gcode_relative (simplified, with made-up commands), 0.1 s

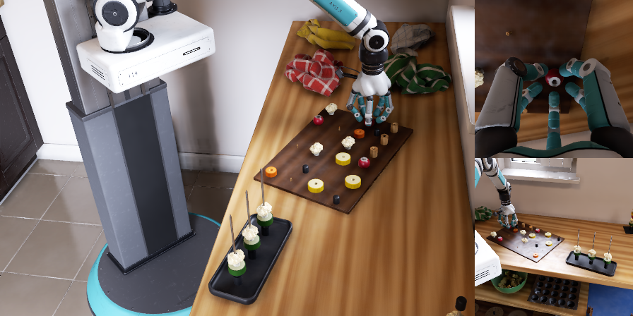R 480 510 863, 0 0 -100, 57 82 0, 39, tips 0 -27 146, 26 -9 146, 16 22 147, -16 22 146, -26 -8 146. Base. Camera 1431 -606 1797, -67 45 -59, 61 79 -8

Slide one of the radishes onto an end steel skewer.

G91 G1 X0.4 Y0.5 Z-4.4 A0.0 B0.0 C0.0 S29.9
